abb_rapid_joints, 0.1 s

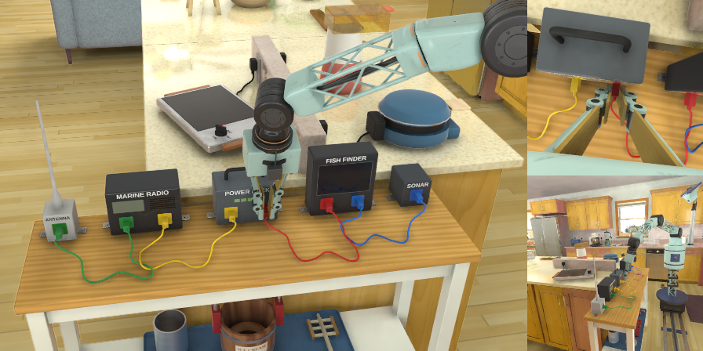R joints 25 71 48 -16 56 74, 993 -534 58, 0 -26 -97, -100 1 0, 15. Torso joints 236. Base. Camera 1235 669 916, -16 -83 -53, -98 18 1
MoveAbsJ [24.9,71.1,47.7,-16.3,56.2,74.3], vmax, fine, tool0;
g_MoveTo 15.3;
Set_torso [235.8];
Set_base [0.0,0.0,0.0];

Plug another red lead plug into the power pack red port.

MoveAbsJ [24.7,71.0,47.9,-17.0,56.0,74.9], vmax, fine, tool0;
g_MoveTo 28.2;
